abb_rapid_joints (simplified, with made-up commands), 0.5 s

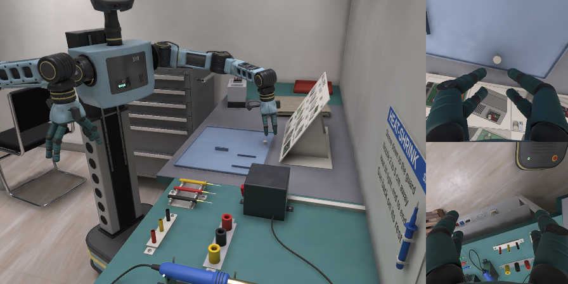R joints 14 99 -3 112 -77 97 111, 380 -425 219, 0 0 -100, 0 100 0, 112, tips 19 -66 131, 19 66 131, -19 66 131, -19 -66 131. L joints 78 40 -80 65 74 -84 -32, 611 306 72, 11 7 -99, -54 84 0, 31, tips 19 23 131, 19 -23 131, -19 -23 131, -19 23 131. Torso joints 659. Base. Camera 1188 -839 602, -55 72 -42, 80 60 -2
T_ROB_R: MoveAbsJ [14.3,99.4,-2.9,111.7,-77.1,97.2,111.1], v10, fine, tool0;
T_ROB_R: g_MoveTo 111.7;
T_ROB_R: Set_thumb [18.6,-65.9,131.2];
T_ROB_R: Set_index [18.6,65.7,131.2];
T_ROB_R: Set_middle [-18.6,65.7,131.2];
T_ROB_R: Set_ring [-18.6,-65.7,131.2];
T_ROB_L: MoveAbsJ [78.1,39.6,-79.8,64.5,74.0,-84.0,-32.4], v10, fine, tool0;
T_ROB_L: g_MoveTo 30.5;
T_ROB_L: Set_thumb [18.6,23.3,131.1];
T_ROB_L: Set_index [18.6,-23.4,131.3];
T_ROB_L: Set_middle [-18.6,-23.2,131.2];
T_ROB_L: Set_ring [-18.6,23.4,131.2];
Set_torso [658.6];
Set_base [0.0,0.0,0.0];

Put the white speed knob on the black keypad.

T_ROB_L: MoveAbsJ [74.1,38.8,-80.4,63.0,72.5,-79.7,-32.3], v80, fine, tool0;
T_ROB_L: g_MoveTo 30.4;
T_ROB_L: Set_thumb [18.7,23.5,131.4];
T_ROB_L: Set_index [18.6,-23.1,131.4];
T_ROB_L: Set_middle [-18.6,-23.4,131.4];
T_ROB_L: Set_ring [-18.6,23.6,131.4];
Set_base [0.2,0.1,0.0];
